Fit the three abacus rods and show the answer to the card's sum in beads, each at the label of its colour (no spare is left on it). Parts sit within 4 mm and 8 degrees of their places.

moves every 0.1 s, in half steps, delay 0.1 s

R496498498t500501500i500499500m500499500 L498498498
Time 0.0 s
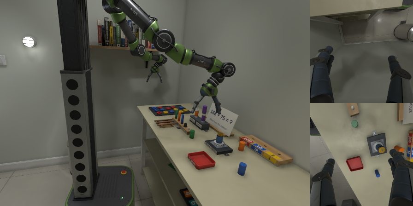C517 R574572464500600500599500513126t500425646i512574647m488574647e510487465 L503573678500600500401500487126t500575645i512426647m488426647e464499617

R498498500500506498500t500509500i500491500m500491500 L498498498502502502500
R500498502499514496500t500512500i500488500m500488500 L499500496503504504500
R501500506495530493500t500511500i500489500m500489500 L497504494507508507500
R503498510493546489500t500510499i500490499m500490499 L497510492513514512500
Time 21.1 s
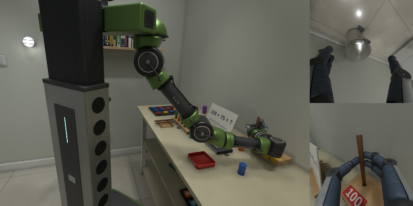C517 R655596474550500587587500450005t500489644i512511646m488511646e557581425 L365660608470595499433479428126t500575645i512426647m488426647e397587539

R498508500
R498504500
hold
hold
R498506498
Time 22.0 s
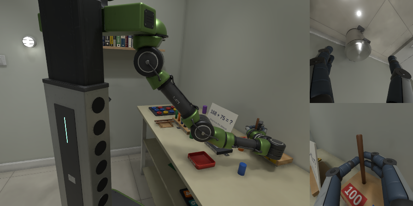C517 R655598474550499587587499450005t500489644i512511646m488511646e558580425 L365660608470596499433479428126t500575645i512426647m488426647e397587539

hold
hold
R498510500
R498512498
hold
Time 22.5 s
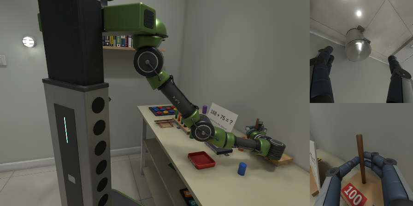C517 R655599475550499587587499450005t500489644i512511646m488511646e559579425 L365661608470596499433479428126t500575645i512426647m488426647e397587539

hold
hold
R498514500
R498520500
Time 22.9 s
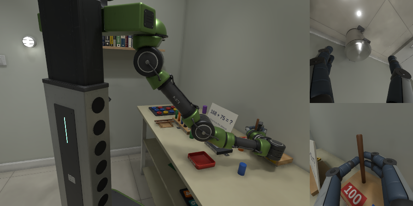C517 R655599474550499587587499450005t500489644i512511646m488511646e559579425 L365661608470596499433479428126t500575645i512426647m488426647e397587539

R496526499
R496528499
R498528500
R498526500
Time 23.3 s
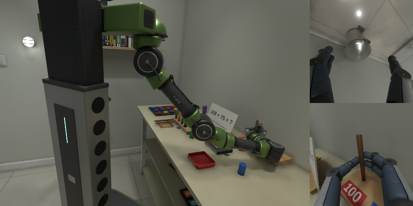C517 R655602475550499587587499450005t500489644i512511646m488511646e560578425 L365661608470596499433479428126t500575645i512426647m488426647e397587539

R498522498
hold
R498512498t500526487i500473484m500473484
hold
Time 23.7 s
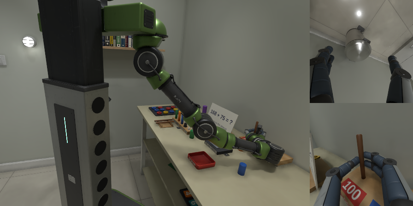C517 R655604474550499587587499450005t500489644i512511646m488511646e561578425 L365661608470596499433479428126t500575645i512426647m488426647e397587539

hold
hold
R496506499
R496500499
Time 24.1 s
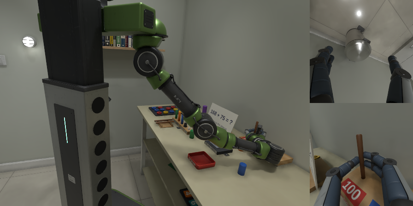C517 R655603474550499587587499450005t500489645i512511646m488511646e561578425 L365661608470596499433479428126t500575645i512426647m488426647e397587539

R496498499
R498496500
hold
hold
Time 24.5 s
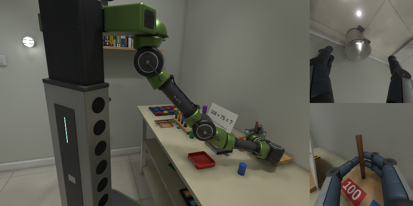C517 R655603475550500587587500450005t500489645i512511645m488511646e560578425 L365660608470595499433479428126t500575645i512426647m488426647e397587539

hold
Rt500514494i500486493m500486493
Rt500499500i500499500m500499500
Rt500499500i500501500m500501500
Rt500497500i500502500m500502500
Rt500497500i500503500m500503500
Rt500492500i500507500m500507500
Ri500508500m500508500
Ri500505500m500505500
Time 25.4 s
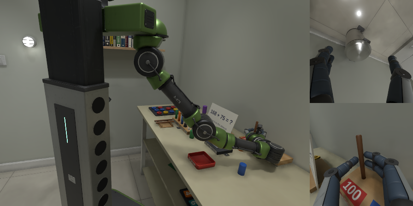C517 R655603475550500587587500450015t500484645i512515646m488515646e560579425 L365660608470595499433479428126t500575645i512426647m488426647e397587539

hold
Rt500499500
Ri500501500
hold
R493496493
R488492482
R476480465
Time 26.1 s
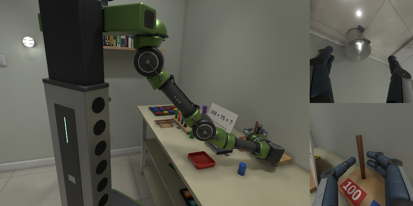C517 R655603474550500587587500450025t500478645i512521646m488520646e559579425 L365660608470595499433479428126t500575645i512426647m488426647e397587539

R460464449
R446440453498502502500
R435414474495502507500
R423402506490506513500
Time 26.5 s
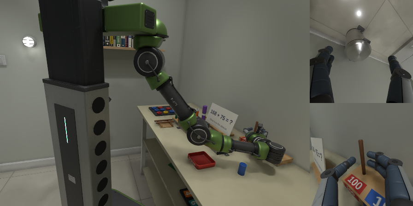C517 R649597467551501586586500449026t500478645i512521646m488520646e549587423 L365660608470595499433479428126t500575645i512426647m488426647e397587539

R411404533485508520500
R397424551483512526500
R388446558478512531500
R381466564478514533500
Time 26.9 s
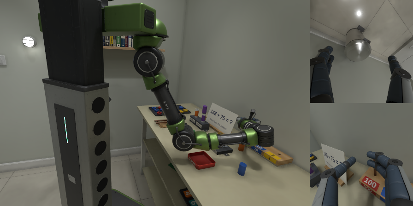C517 R634583472554516583583506444026t500478645i512521646m488520646e533596427 L365660608470595499433479428126t500575645i512426647m488426647e397587539

R381480564475514535500
R381488566475514535500
R381492566475514537500
R381494566475514537500
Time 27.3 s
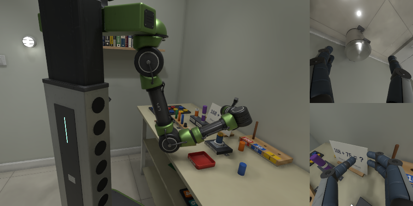C517 R617580482556536575577512437026t500478645i512521646m488520646e522600430 L365660608470595499433479428126t500575645i512426647m488426647e397587539

R381494566473514537500
R381494564473514537500
R383494564473516537500
R383494564475516537500
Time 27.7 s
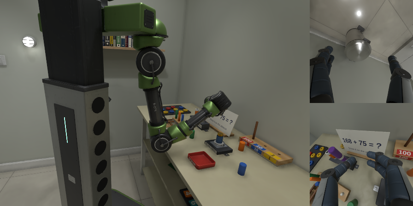C517 R595580494551561561567517428026t500478645i512521646m488520646e511602434 L365661609470596499433479428126t500575645i512426647m488426647e397587539

R383496566475516537500
R383496566475514537500
R383496566473514537500
R385496566473514537500
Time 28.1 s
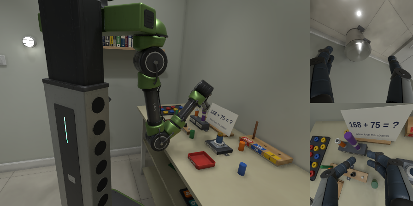C517 R575580505541578546556519419026t500478645i512521646m488520646e510602439 L365661609470596499433479428126t500575645i512426647m488426647e397587539

R385496564473514537500
R385498564475516537500
R385502564475516537500
R387514564475516539500
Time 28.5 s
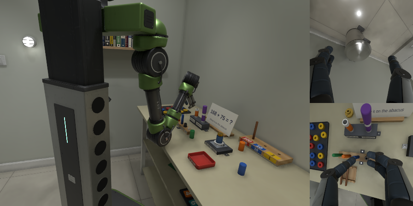C517 R559580514529590532546516413026t500478645i512521646m488520646e512601446 L365661609470596499433479428126t500575645i512426647m488426647e397587539

R391530563473514539500
R402556556475514535500
R418582546478512531500
R435598534483510526500
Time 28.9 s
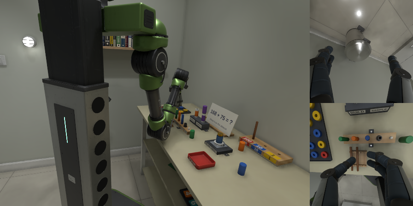C517 R540585525511598516535511407026t500478645i512521646m488520646e511599454 L365661609470596499433479428126t500575645i512426647m488426647e397587539

R453602524488508519500
R468588516
R479568509497502506500
R487544504
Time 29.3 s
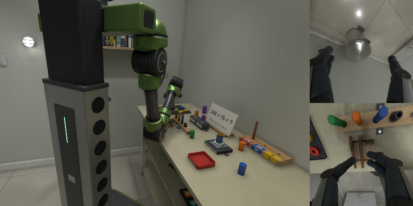C517 R530602530499600506529506404026t500478645i512521646m488520646e505601449 L365661609470596499433479428126t500575645i512426647m488426647e397587538

R494528501
R498516500
R500510498
R500504498
